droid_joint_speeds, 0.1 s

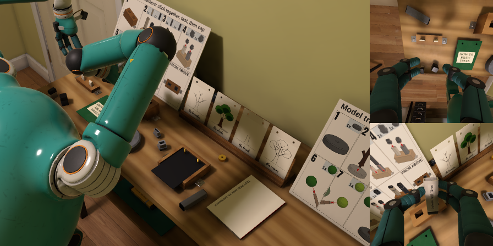R joints 150 21 -98 111 -108 101 66, 477 53 154, 78 -26 -57, -47 -85 -26, 21, tips 0 -19 144, 12 19 146, -12 19 146. L joints 98 106 -48 125 -67 96 -41, 392 331 162, 1 -1 -100, 0 -100 1, 45, tips 0 32 145, 12 -30 146, -12 -30 146. Torso joints 346. Base. Camera -188 -809 980, 51 52 -68, 72 -69 1

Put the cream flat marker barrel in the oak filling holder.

[0.22, -0.65, -0.35, -0.09, -0.53, 0.21, -0.17, 0.95, 0.000, 0.000, 0.000, 0.000, 0.000, 0.000, 0.000, 0.000, 0.000, -0.01, 0.01, 0.00, 0.00, 0.00, -0.01, -0.01, 0.64, 0.000, 0.000, 0.000, 0.000, 0.000, 0.000, 0.000, 0.000, 0.000, 0.001, 0.000, 0.000, 0.00]
